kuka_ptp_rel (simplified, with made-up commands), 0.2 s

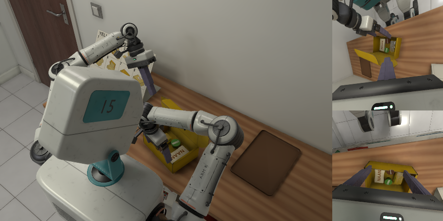R joints 118 1 -105 103 -76 77 -64, 376 41 78, 21 -7 -98, 32 95 0, 118. L joints 107 38 -88 63 -50 99 -148, 514 167 228, -17 -53 -83, 1 84 -54, 0. Torso joints 222. Base. Camera -214 -386 1064, 58 38 -72, 56 -83 0

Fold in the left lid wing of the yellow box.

R: GRIP(118.2)
L: PTP_REL {A1 -3.04, A2 -4.38, A3 -0.78, A4 -12.10, A5 -2.51, A6 2.15, A7 -8.55}
